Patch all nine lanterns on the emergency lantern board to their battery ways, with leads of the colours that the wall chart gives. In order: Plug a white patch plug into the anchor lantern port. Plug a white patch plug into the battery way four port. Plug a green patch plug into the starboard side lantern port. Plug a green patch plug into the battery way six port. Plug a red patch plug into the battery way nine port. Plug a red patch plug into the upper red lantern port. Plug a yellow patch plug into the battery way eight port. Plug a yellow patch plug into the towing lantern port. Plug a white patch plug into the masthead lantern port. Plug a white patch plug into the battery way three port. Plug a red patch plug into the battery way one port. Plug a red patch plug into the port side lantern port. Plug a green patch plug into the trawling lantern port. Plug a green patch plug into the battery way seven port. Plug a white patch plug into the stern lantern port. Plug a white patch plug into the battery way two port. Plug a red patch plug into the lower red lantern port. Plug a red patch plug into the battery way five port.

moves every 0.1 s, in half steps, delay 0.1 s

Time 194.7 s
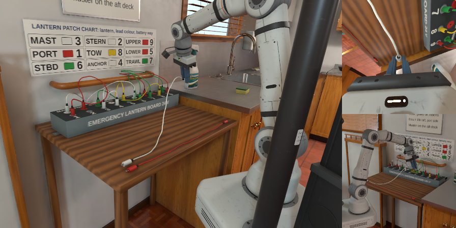C519 R519546516515595527447485584013e564472427

R393454501483514531500
R387468500485514531500
R380482499485514531500
R378494500483514531500
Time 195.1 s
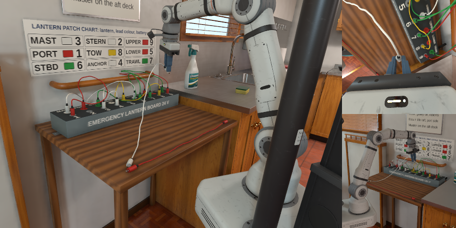C519 R493536516492599514460484590013e554477437

R379500502483514533500
R379504502483514533500
R379504502483516533500
R377506502483516531500
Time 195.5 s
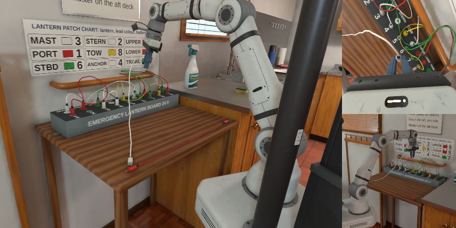C519 R470535516473596505471487595013e547483443

R379508502485514531500
R383518501485514533500
R391534502483514533500
R419566501484514529500
